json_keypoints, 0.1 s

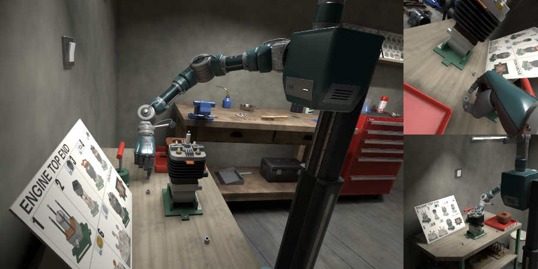R 540 -175 835, 0 0 -100, 1 100 0, 13, tips 15 27 124, 15 66 125, 6 44 74, -10 40 66, -22 39 60. Base. Camera 574 645 1265, -26 -92 -30, -97 23 12
{"arm": {"points": [540.0, -174.6, 955.2, 539.4, -191.1, 835.2, 539.8, -158.6, 835.1], "thumb": [15.1, 27.5, 124.1], "index": [15.2, 66.1, 125.1], "middle": [6.1, 43.9, 74.4], "ring": [-10.2, 40.1, 65.9], "little": [-21.7, 39.3, 59.6]}, "base": [0.0, 0.0, 0.000]}

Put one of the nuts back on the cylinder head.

{"arm": {"points": [541.3, -173.2, 948.9, 540.4, -189.9, 829.0, 541.1, -156.8, 828.9], "thumb": [15.1, 26.8, 124.8], "index": [14.7, 66.3, 125.3], "middle": [6.0, 43.8, 74.8], "ring": [-10.3, 40.2, 65.9], "little": [-21.4, 39.3, 59.5]}}
